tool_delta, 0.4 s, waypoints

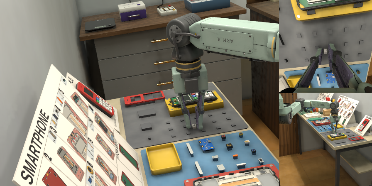R 77 476 878, 0 100 0, 100 0 -2, 16. Base. Camera 1259, -6 39 92, 99 14 0

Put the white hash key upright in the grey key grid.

R500500501500500500493 B500500500
